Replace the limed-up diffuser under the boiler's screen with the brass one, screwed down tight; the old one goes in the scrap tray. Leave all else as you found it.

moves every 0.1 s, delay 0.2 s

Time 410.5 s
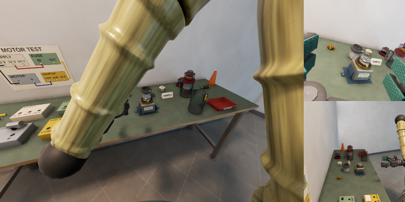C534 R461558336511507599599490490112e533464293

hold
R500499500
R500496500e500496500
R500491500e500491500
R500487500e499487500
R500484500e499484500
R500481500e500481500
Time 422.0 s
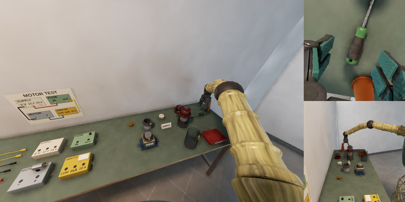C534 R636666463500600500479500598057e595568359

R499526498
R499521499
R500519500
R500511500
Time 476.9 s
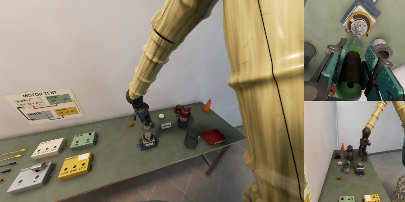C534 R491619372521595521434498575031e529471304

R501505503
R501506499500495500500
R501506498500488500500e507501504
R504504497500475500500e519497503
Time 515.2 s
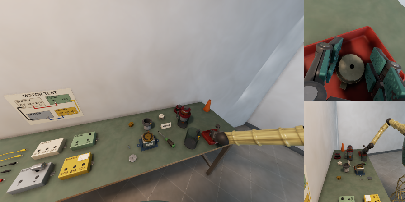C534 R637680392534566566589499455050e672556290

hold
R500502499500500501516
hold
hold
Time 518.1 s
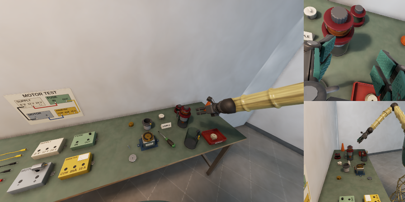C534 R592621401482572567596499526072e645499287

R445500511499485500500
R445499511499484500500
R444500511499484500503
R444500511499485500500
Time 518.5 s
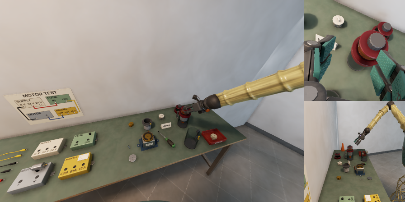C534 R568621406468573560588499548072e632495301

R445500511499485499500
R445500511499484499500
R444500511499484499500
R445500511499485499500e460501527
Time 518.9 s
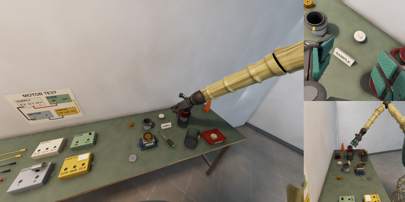C534 R544621411456575550574499567075e613492314

R445500511499485499500e461503525
R446499511499485500500e458504524
R446499511500485500503
R445499511500485499500
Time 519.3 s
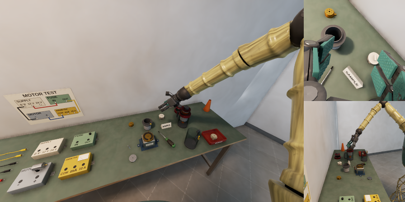C534 R520622416447577536556500583075e593492325

R445500511500485499500
R446500511500485499500
R448501511500485499500
R451505510500485499500
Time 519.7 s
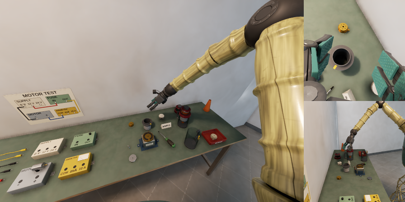C534 R496621421441578523536500593078e573495334

R454511509500485499500
R459519508500485499500
R465527507500485499503
R471535506500485499500
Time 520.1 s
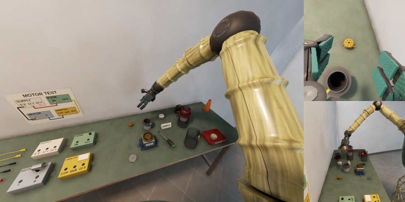C534 R475625425440579508513500599078e556504343

R475541505501485499500
R479547504501485499500
R482550503501486499500
R483552503501486499500
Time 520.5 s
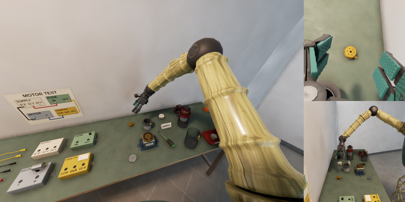C534 R462641428441581494489500599081e545523353

R484548503501486499500
R490530502501492499500
R497510500
R500498499500500500500
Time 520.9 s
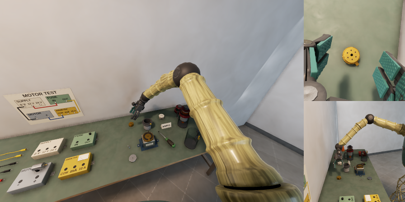C534 R455663429445582482468500595081e536542359

R501498499500500500500
R500500500
hold
R498502499500500500493
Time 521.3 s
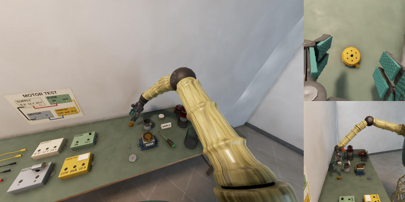C534 R455663429446582482468500595081e536542359

R492514498
R485528497500500500488
R483534497
R485531497
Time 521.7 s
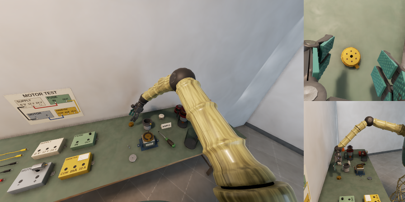C533 R452668429446582482468500595071e533548360

R490524497
R495517498
R498510500
hold
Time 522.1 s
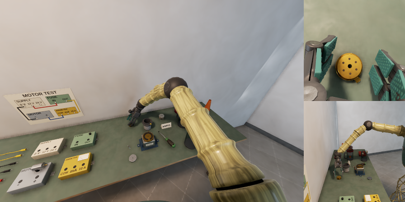C534 R447680427446582482468500595068e529557361

R500500499
R500499499500500500460
R500499500500500500460
R500500500500500500460
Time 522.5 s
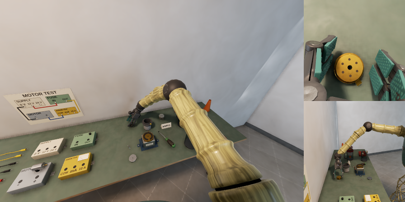C534 R446682427446582482468500595068e529558361

R500500500500500500460
R500500499500500500490
R500500499500500500490
R500500500500500500490
hold
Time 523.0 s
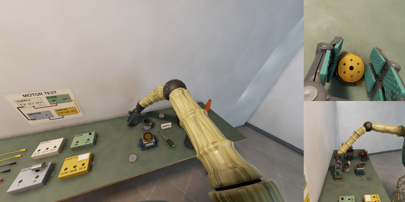C534 R446682427446582482468500595049e529558361

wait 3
R501486499500502500500e507487499
R502472497500507500500
R507463494500516500500
R510464488500525500500
R512464487500530500500
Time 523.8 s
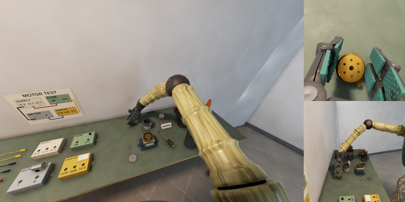C534 R448673426444582489480500598049e533546359

R513466487499531500500
R514468487499531500500
R515471486499530500500
R517475484499530499500
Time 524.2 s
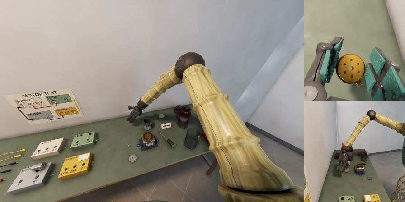C534 R454658420444582516527500596049e541522352

R518479482499531499500
R519483480500531500500
R521487478500531500500
R524491477499531500500e504482488
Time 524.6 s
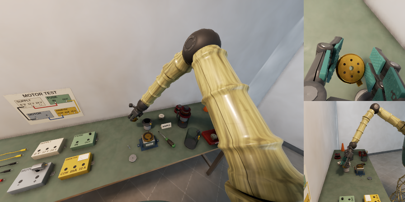C534 R462648413458582539568500573049e544507344

R525495476499531499500e499485489
R524498474500531499500e495489491
R525500473500532500500e491491492
R526502473500532500500e487493493
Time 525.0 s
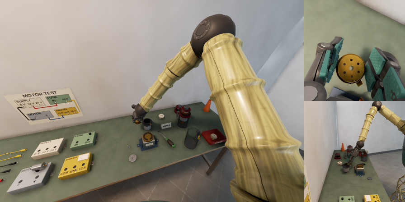C534 R473645402481582554594500533049e546500339

R526503474499531499500e484495494
R525506473499531499500e483498496
R525508473499531500500e483501498
R524510474500531500500
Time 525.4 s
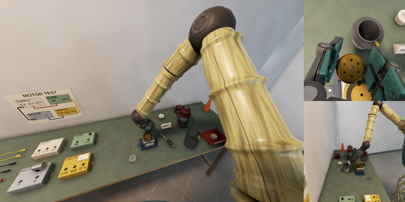C534 R485647390508582557599500486049e541498337

R523512476500529500500
R515518484499520500500
R506520494499509500500
R500514499
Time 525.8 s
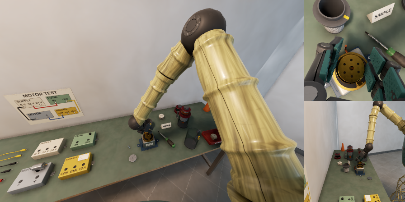C534 R495652380529582549586500448049e536500338

R499505499500501500500
hold
R499499500
hold
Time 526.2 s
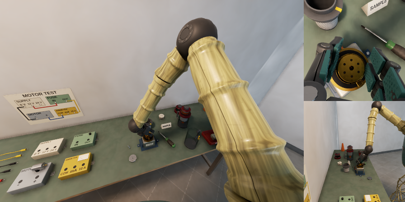C534 R495656379531582548584500446049e535503340

hold
hold
R499499500
hold
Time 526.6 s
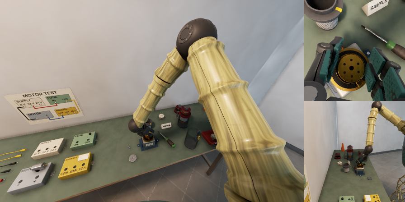C534 R495656379531582548584500446049e535503340

hold
R500500500
hold
R500501499500498500500
R500504499500496500500
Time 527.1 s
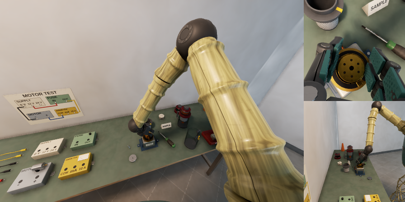C534 R495656379531582548584500446049e535504340

R501504499500496500500
R501502499
R500500499
hold
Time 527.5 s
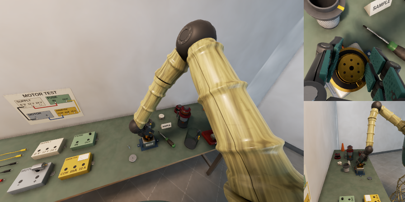C534 R496658379529582550587500450049e535504340

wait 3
R500499499
hold
R500499499
hold
hold
R500503500
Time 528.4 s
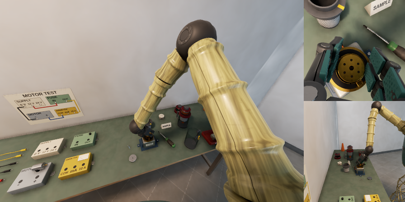C534 R496658379529582550587500450049e535504340

R500507499
hold
R500501500
hold
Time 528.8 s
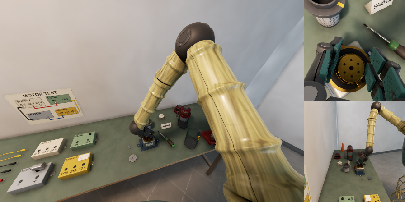C534 R496659379529582549587500450049e534506341

hold
R500500500
R500499500
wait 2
R500500500500500500519
hold
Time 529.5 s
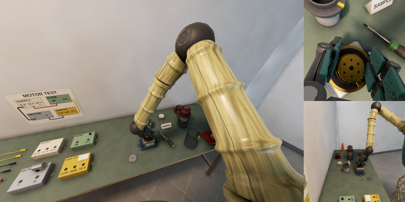C534 R496659379529582549587500450049e534506341

hold
hold
hold
hold
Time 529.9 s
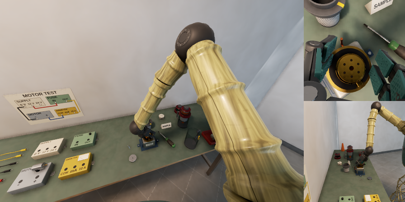C534 R496659379529582549587500450068e534506341

R499484500
R498472497501498500500e505477484
R491478485502493499503
R483492472503487498505
R476501463504481498500
